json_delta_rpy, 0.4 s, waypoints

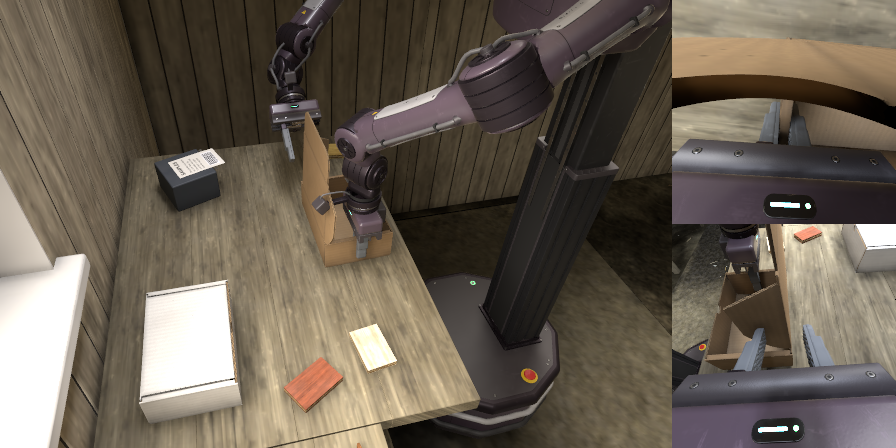R 519 -112 939, -2 84 -55, 100 3 1, 44. L 446 105 832, 0 0 -100, 3 -100 0, 9. Base. Camera 686 805 1565, -19 -72 -67, -97 25 1

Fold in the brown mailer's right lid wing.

{"right": {"position": {"x": 5.5, "y": 29.6, "z": 0.0}, "rotation": {"roll": 0.2, "pitch": 0.1, "yaw": 0.0}}, "left": {"position": {"x": -2.0, "y": 0.4, "z": -11.9}, "rotation": {"roll": -0.1, "pitch": -0.1, "yaw": 0.1}, "grip": 0.06}, "base": {"forward": -0.4, "left": -0.6, "turn_left": 0.0}}
